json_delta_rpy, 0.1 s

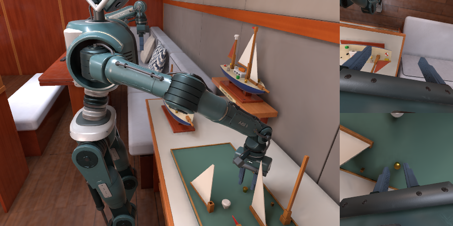R 536 -354 51, 0 0 -100, -74 67 0, 32. L 174 458 360, 1 -1 -100, 0 100 -1, 110. Base. Camera 197 -957 629, 9 89 -44, 100 -9 2

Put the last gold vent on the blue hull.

{"right": {"position": {"x": 0.2, "y": 0.5, "z": -2.1}}}
